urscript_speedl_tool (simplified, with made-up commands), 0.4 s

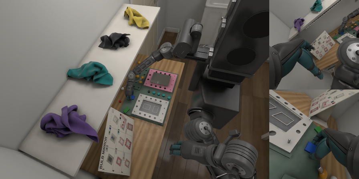R -165 1221 710, 0 100 0, -36 0 -93, 40, tips 15 19 125, 24 74 125, 6 74 125, -10 40 66. L 140 675 120, 0 100 0, 93 0 -36, 96, tips 15 12 123, 21 -106 124, 4 -106 125, -13 -107 122. Base. Camera 1250, -9 84 54, 99 11 0

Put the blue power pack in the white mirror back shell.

right: speedl(in_tool([0.000, 0.000, 0.000, 0.00, 0.00, 0.00]), a=5)
right: rq_move(198)
right: set_thumb([0.001, 0.024, -0.006])
right: set_index([-0.001, -0.013, -0.003])
right: set_middle([0.000, -0.012, -0.003])
right: set_ring([0.000, 0.000, -0.006])
left: speedl(in_tool([0.000, 0.000, 0.000, 0.00, 0.00, 0.00]), a=5)
left: rq_move(0)
left: set_thumb([0.000, 0.000, 0.000])
left: set_index([0.000, 0.000, 0.000])
left: set_middle([0.000, 0.000, 0.000])
left: set_ring([0.000, 0.000, 0.000])
set_base([0.000, 0.000, 0.000])
